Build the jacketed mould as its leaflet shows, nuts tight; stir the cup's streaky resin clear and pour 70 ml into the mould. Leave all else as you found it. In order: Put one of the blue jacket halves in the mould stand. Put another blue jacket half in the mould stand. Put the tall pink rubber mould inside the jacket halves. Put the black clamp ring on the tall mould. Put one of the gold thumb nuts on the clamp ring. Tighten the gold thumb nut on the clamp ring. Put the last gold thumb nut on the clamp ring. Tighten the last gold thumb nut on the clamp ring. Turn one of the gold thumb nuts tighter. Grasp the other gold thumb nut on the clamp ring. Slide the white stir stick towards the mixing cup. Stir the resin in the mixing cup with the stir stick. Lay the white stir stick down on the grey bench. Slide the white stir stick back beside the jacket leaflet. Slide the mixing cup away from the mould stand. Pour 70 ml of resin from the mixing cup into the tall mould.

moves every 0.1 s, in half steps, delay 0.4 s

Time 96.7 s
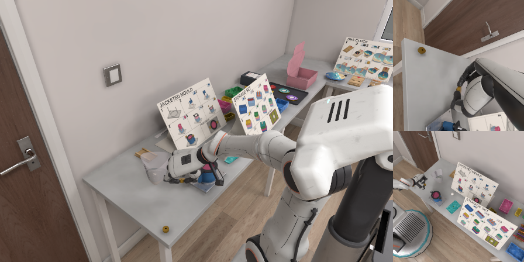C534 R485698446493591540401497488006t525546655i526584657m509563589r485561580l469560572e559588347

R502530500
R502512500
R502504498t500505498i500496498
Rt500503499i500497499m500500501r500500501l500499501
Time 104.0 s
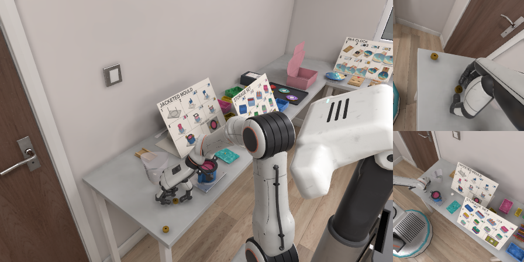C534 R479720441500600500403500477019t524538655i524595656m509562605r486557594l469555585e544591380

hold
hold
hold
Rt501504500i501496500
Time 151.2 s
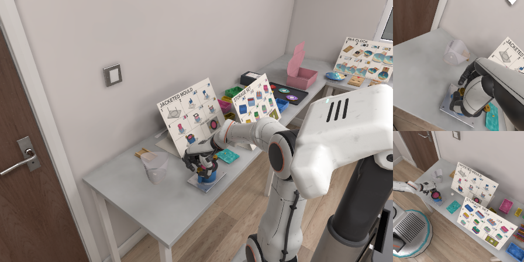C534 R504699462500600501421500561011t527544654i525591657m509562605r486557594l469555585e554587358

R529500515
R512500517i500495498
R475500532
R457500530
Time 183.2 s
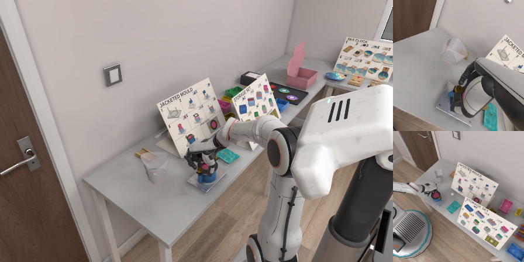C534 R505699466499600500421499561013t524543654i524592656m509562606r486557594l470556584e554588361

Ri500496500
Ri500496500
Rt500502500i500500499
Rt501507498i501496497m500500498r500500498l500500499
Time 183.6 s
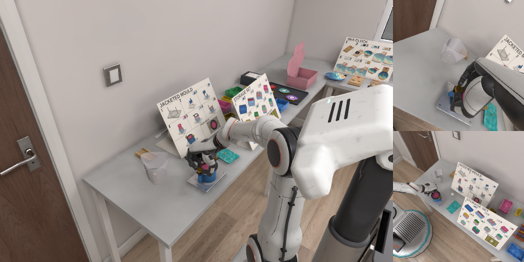C534 R505699466499600500421499561012t524542654i525588657m509562606r486557594l470556584e554588361

Rt501515495i502489494m500500495r500500496l500500496
Rt502520492i503483491r500500496l501500496
Rt502519492i503482490m500500495r500500496l501501496
R502498498500510500500t503519492i504481490m500500495r500500496l501501496
R502498498500526498500r500501496
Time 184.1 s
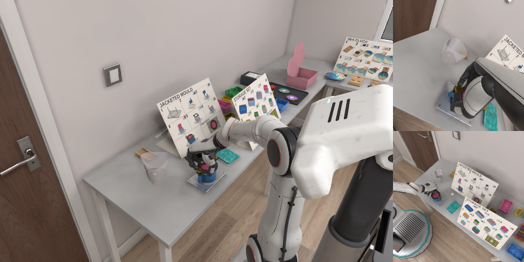C534 R505700466499600500421499561009t524543654i525586656m509562605r486557593l470556584e554588361

R502498498500536498500m500500496r500501496l500501497
R500500496500540500500m500500496r500501496l500501497
R500500496500540500500
R502500498500536498500t505519492i501481490m500500496r499501497l500501497
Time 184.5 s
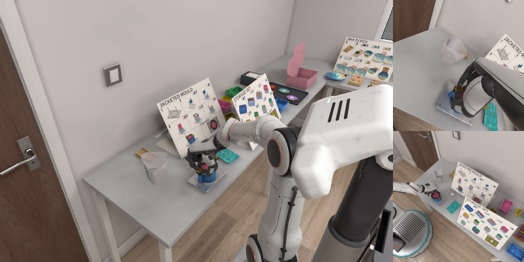C534 R505700466499600500423500563005t524546653i525584655m509562598r486557588l470557579e554588360

R502500498500532498500
R502500498500530498500t508519491m500501497r499502498l500501498
R504500498500530498500
R502498500500498500500t511519491i503481491m500502499r500502499
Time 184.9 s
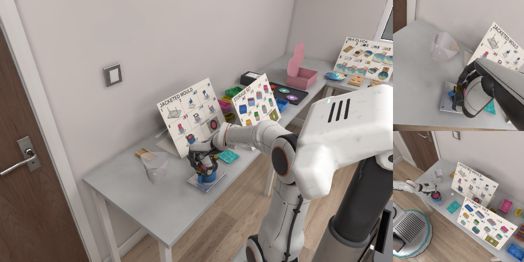C534 R505700466499600499443500582005t521547653i528584655m509562593r486558583l470558575e555587354

hold
Rt503517493r500502499
hold
hold
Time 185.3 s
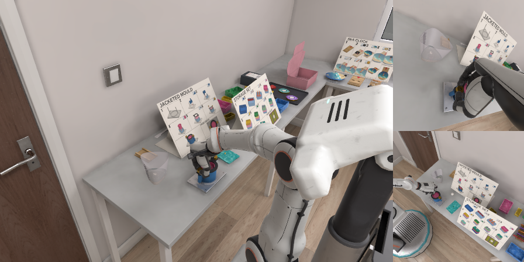C534 R504700466500600499463501593004t523548653i526583655m509563590r486559580l469559573e556588352

R502500500
hold
hold
R502498500
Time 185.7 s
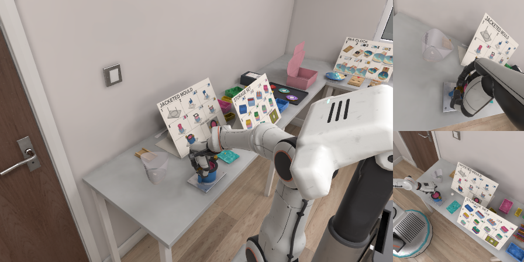C534 R505700466500600499457501590004t527548654i529582656m509564589r486561579l469559572e556588353

Rt501517492i500483490
Rt501508497i500492496
Rt501500500i501500500
Rt500499500i502501500
R504500500t500498500i501501500
Ri501501500
Rt500497500i501503500
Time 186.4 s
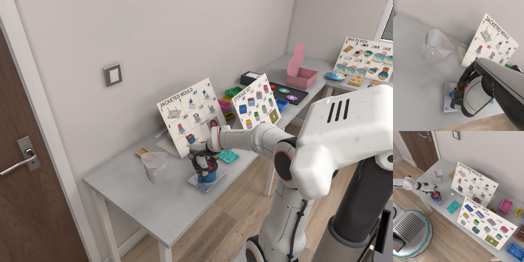C534 R504700466500600499457501590004t526548654i526582655m509564589r486561579l469559572e556588353

Rt498492500i499509500m500498506r500500504l499499502
Rt497492500i497510500m500497510r500499506l500497508
Rt498497500i497506500m500498511r501495507l500498505
Ri497501500m500500509r500497508l502497505
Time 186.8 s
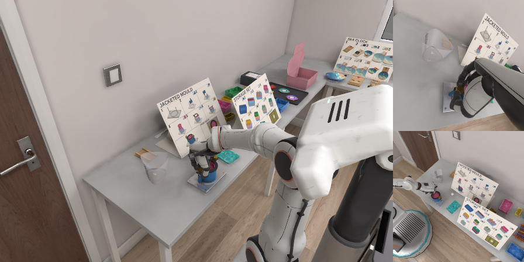C534 R505699466500600499457501590008t527545654i529585656m509564589r486561579l469559572e556588353

Rr499500505l502498504
Rm500501503r499501505
Rm500500502r500500503l501500503
R502500500
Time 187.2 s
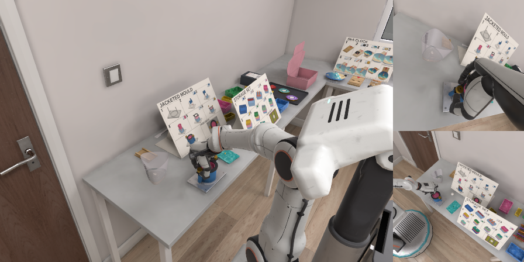C534 R505700466500600499457501590018t525538654i526594656m509561600r486558587l468556578e556588353

Rr500499501l500501502
Ri499500500r500499501
hold
hold
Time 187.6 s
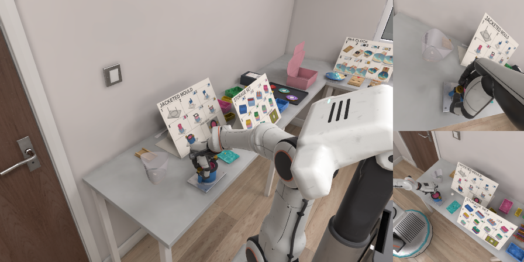C534 R505700466500600499457501590017t525539654i525594656m509562605r486558593l470555583e556588353

R500488498
R500472498
R500448500
R500432500
R500432500
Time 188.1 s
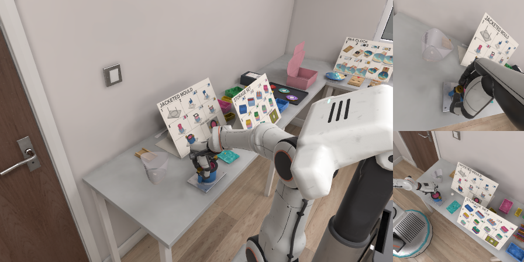C534 R505700466500600499457501590017t525539654i524594656m509561605r486557594l470555584e556588353

R500446500
R500472500
R500490500
hold
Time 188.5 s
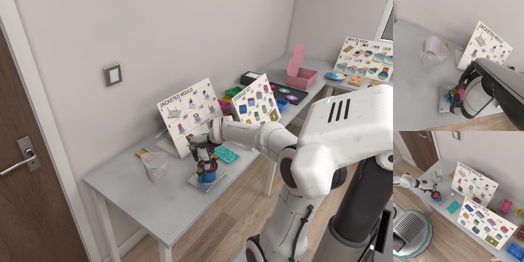C534 R505688466500600500457500590017t525539654i524594656m509561605r486557594l470555584e557588348

hold
hold
hold
Rt505503502i499505503m499500502
Rt534519504i497525511m499501520r500499507l500500502
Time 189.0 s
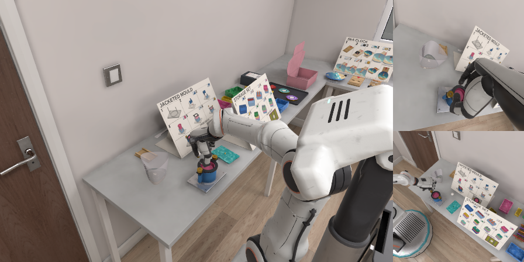C534 R505682466500600499457501590017t525539654i524594656m509561605r486557594l470555584e558588346

Rt559544493i503572505m496542565r498513549l500499519
Rt560567473i510587489m496616561r492573576l489530557
Rt530577455i511575471m499642517r490636541l475592551
Rt493566456i512537476m501602477r492623497l473609516
Rt484538474i507513488m502540476l483582478
Rt494510492i504501499m500507494l497526484
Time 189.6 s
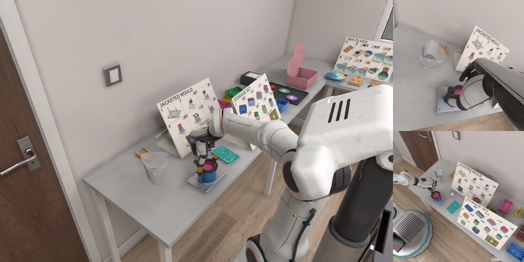C534 R505683466500600499457501590017t561558658i522628668m507566637r485555611l470554590e558588346

Rt495495509i502489511m500464522r501489508l499507494
Rt490483520i503479519m501387518r504428525l503476515
Rt477476523i503462527m501355460r509369489l516414514
Rt468475518i502471518m501397420r509380431l525387469
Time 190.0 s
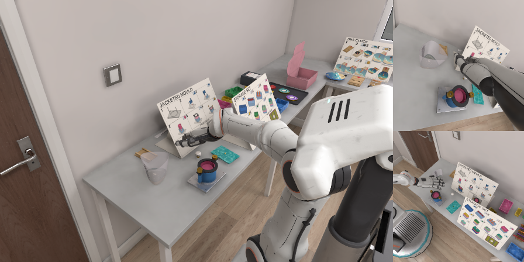C534 R505682466500600499457501590040t585644607i537702640m506709653r475694649l443663632e558588346

Rt476484507i501482509m501464432r508440414l518421436
Rt487491503i500491504l511476442
Rt496497500m500500490l504499480
Rt500498500m500502493l502501493
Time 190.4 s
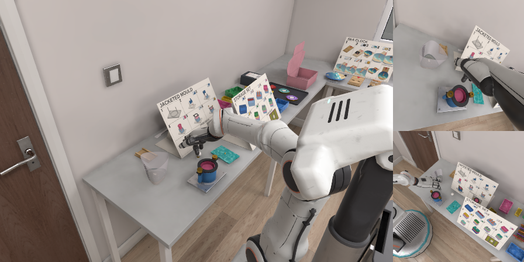C534 R505683466500600499457501590000t571629627i541678661m507591665r478613670l449632646e558588346

R492500501500502502500t500498500r500500499l501501497
R474498504500508504500l500500497
R449496507499516506500m500500499l500500499
R429494510497524506500
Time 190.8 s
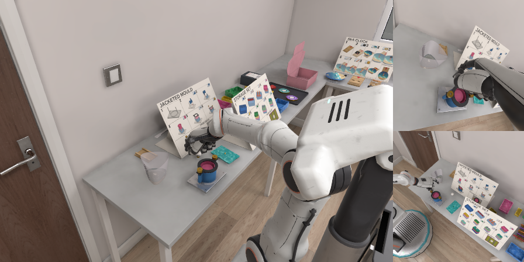C534 R505682466500600499457501590000t547612634i541657671m508555596r486553584l468553581e558588346

R415492510497528508500
R409492512499530510500
R405492511501532512500
R398494515501534512500
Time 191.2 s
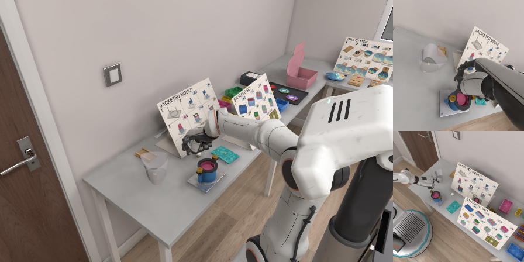C534 R499682466497600499463500593000t547611634i541656672m508557591r486553583l469553578e558588348

R394496522503536512500
R394502536503536514500
R399510549503534514500
R412520562503532512500
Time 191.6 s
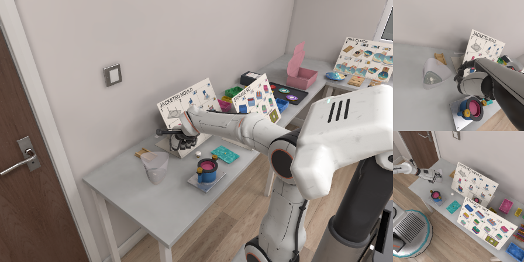C534 R479681469491600499485500599000t547611634i541656672m508557591r486553583l469553578e554587358

R423528575503528510500
R432532584505524509500
R440534589505522509500
R444534589505522509500
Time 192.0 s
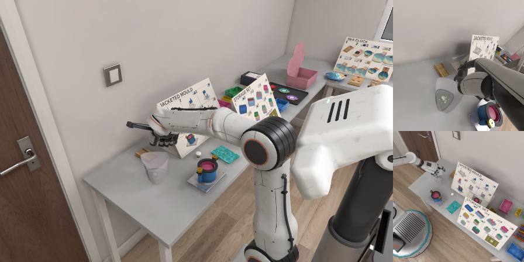C534 R456681477482598503511499599000t547611634i541656672m508557591r486553583l469553578e539590372

R445534591505522509500
R451540594507520509500
R463544593507518507500
R484546587506514505500
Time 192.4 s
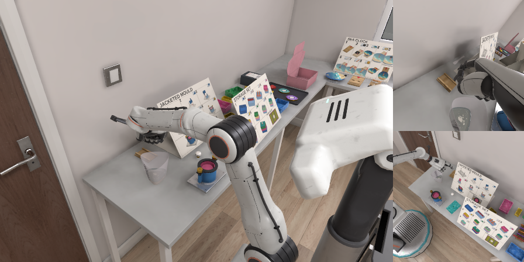C534 R440688495478597509530498595000t547611634i541656672m508557591r486553583l469553578e522600388

R505546573504508504500
R526544563504504504500
R537540556
R534534543
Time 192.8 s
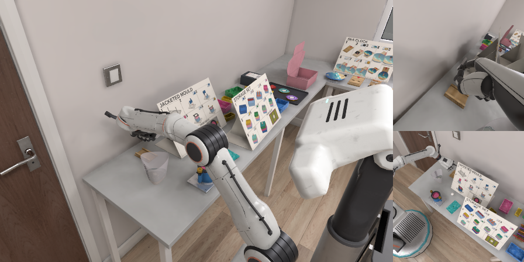C534 R429697515476596515545497589000t547611634i541656672m508557591r486553583l469553578e507617403

R525524528
R517510516
R509502507
hold
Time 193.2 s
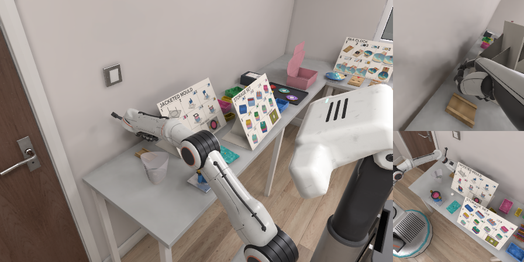C534 R432707529475595517548497587000t547611634i541656672m508557591r486553583l469553578e505627412

hold
hold
hold
hold
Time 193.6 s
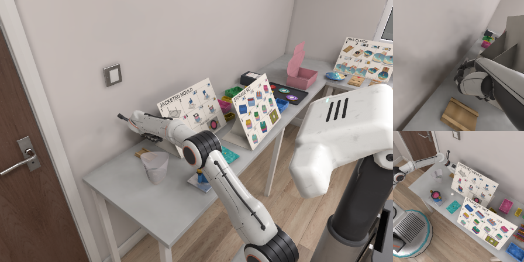C534 R435711533474595517548497588000t547611634i541656672m508557591r486553583l469553578e506629414

R502498498
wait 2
R511504511
R520512522
R520522522
R513522513
R507518507
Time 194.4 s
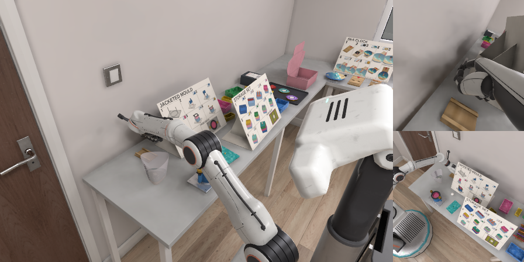C534 R436711534474595518548497588000t547611634i541656672m508557591r486553583l469553578e506629414

R504512502
hold
hold
R502496498
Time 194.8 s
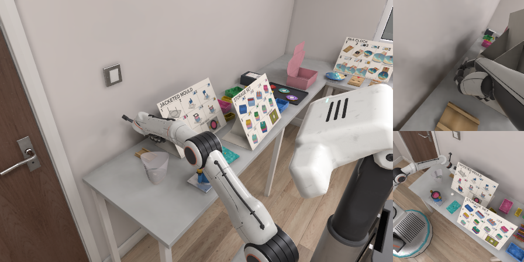C534 R439715538474595517548497588000t547611634i541656672m508557591r486553583l469553578e507631417

hold
hold
R500500498
R500502498
hold
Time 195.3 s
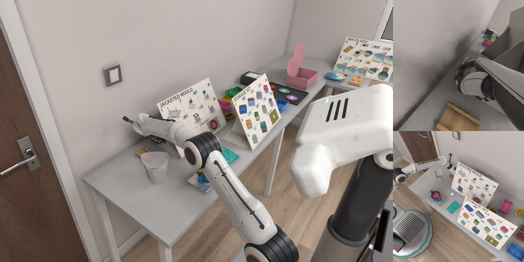C534 R439717538474595518548497588000t547611634i541656672m508557591r486553583l469553578e507632417

R502502498
hold
R500502498
R495502493
R489502487
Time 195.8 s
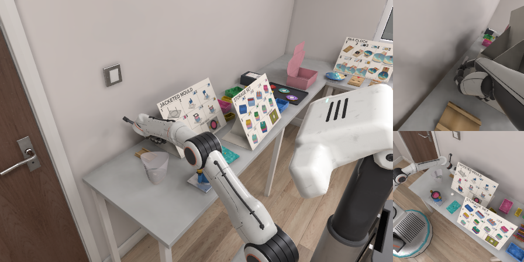C534 R439717538474595518548497587000t547611634i541656672m508557591r486553583l469553578e507632417

R482502478
R475502472i499498501
R471500467
R469500465
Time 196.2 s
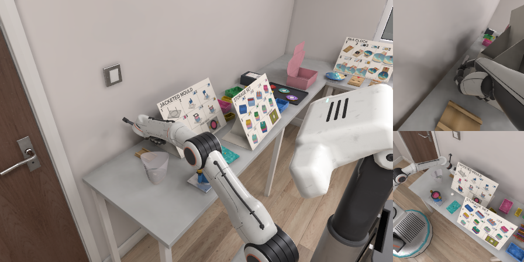C534 R439718537474595518548497588000t547611634i541657672m508557591r486553583l469553578e506632417

R471502465
R471504465
R471504463
R473502465i500498501
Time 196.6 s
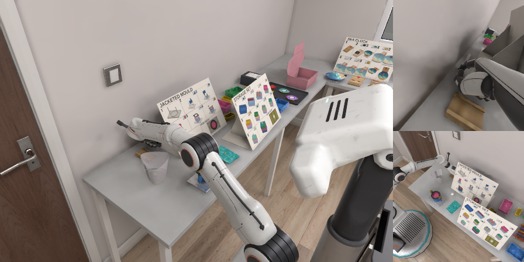C534 R433719532474595518548497587000t547611634i541656672m508557591r486553583l469553578e504632415

R480502472
R488502483i500497501
R495502491i499496501
Ri499495502
